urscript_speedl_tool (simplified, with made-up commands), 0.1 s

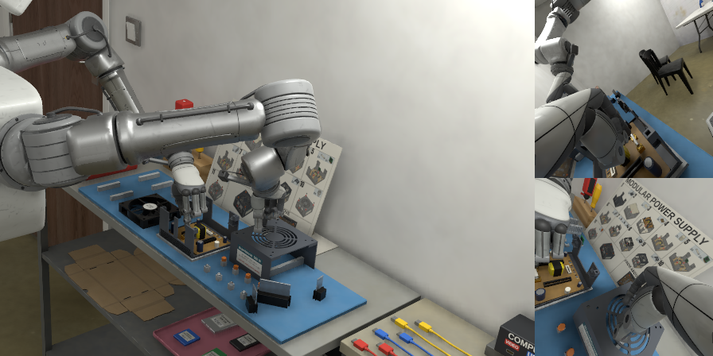R 61 811 1537, 0 100 0, 32 0 95, 9, tips 17 33 123, 18 69 123, 7 47 80, -11 43 71. L -122 854 1606, 13 96 -26, -43 29 85, 0, tips 23 -48 87, 18 -52 135, 6 -47 80, -11 -44 72. Base. Camera 922, 4 41 91, 100 -9 0

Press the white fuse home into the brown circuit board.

right: speedl(in_tool([0.000, 0.000, 0.000, 0.00, 0.00, 0.00]), a=5)
right: rq_move(234)
right: set_thumb([0.000, 0.000, 0.000])
right: set_index([0.000, 0.000, 0.000])
right: set_middle([0.000, 0.000, 0.000])
right: set_ring([0.000, 0.000, 0.000])
left: speedl(in_tool([-0.008, 0.013, 0.043, 0.00, 0.00, 0.00]), a=5)
left: rq_move(255)
left: set_thumb([0.000, 0.000, 0.000])
left: set_index([0.000, 0.000, 0.000])
left: set_middle([0.000, 0.000, 0.000])
left: set_ring([0.000, 0.000, 0.000])
set_base([0.000, 0.000, 0.00])
